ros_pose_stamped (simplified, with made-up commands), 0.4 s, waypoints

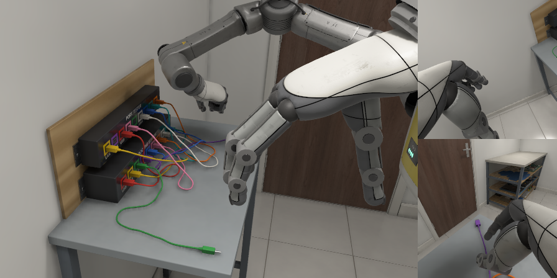R 607 -402 134, 12 -56 -82, -98 -22 1, 16, tips 15 28 134, 16 73 136, 7 47 80, -11 43 71. L 463 404 396, 0 0 -100, -100 0 0, 104, tips 9 10 133, 25 -112 135, 6 -113 135, -11 -113 131. Base. Camera 535 696 585, 6 -89 -46, -100 -8 4
right_pose: {position: {x: 0.6067, y: -0.4018, z: 0.1337}, orientation: {x: 0.745, y: -0.596, z: 0.229, w: 0.190}}
right_gripper: {position: 0.0158}
right_thumb: {thumb_x: 0.0149, thumb_y: 0.0282, thumb_z: 0.1337}
right_index: {index_x: 0.0165, index_y: 0.0732, index_z: 0.1356}
right_middle: {middle_x: 0.0068, middle_y: 0.0473, middle_z: 0.0801}
right_ring: {ring_x: -0.0106, ring_y: 0.0433, ring_z: 0.0713}
left_pose: {position: {x: 0.4626, y: 0.4036, z: 0.3962}, orientation: {x: 0.707, y: -0.707, z: -0.001, w: 0.001}}
left_gripper: {position: 0.1037}
left_thumb: {thumb_x: 0.0088, thumb_y: 0.0099, thumb_z: 0.1331}
left_index: {index_x: 0.0249, index_y: -0.1125, index_z: 0.1348}
left_middle: {middle_x: 0.0065, middle_y: -0.1126, middle_z: 0.1353}
left_ring: {ring_x: -0.0114, ring_y: -0.1132, ring_z: 0.1313}
base: {forward: 0.0000, left: 0.0000, turn_left: 0.000}

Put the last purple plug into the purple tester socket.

right_pose: {position: {x: 0.5477, y: -0.4463, z: 0.1053}, orientation: {x: 0.593, y: -0.748, z: 0.183, w: 0.236}}
right_gripper: {position: 0.0157}
right_thumb: {thumb_x: 0.0155, thumb_y: 0.0282, thumb_z: 0.1338}
right_index: {index_x: 0.0163, index_y: 0.0728, index_z: 0.1355}
right_middle: {middle_x: 0.0067, middle_y: 0.0474, middle_z: 0.0803}
right_ring: {ring_x: -0.0106, ring_y: 0.0433, ring_z: 0.0714}
left_pose: {position: {x: 0.4625, y: 0.4030, z: 0.3964}, orientation: {x: 0.707, y: -0.707, z: -0.001, w: 0.000}}
base: {forward: -0.0001, left: 0.0000, turn_left: 0.000}
